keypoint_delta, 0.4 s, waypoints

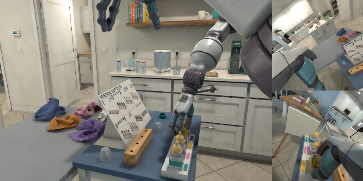R 209 425 895, -1 100 0, -68 -1 -73, 64, tips 21 16 153, 30 100 154, 6 100 155. L -13 -33 602, 0 100 0, 96 0 -29, 119, tips 22 14 152, 30 -130 154, 6 -130 154. Base. Camera 535, 0 25 97, 100 2 0

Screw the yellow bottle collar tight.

R500501500498500496504501502t500502500i500498500m500498500 L500501500 B500500500
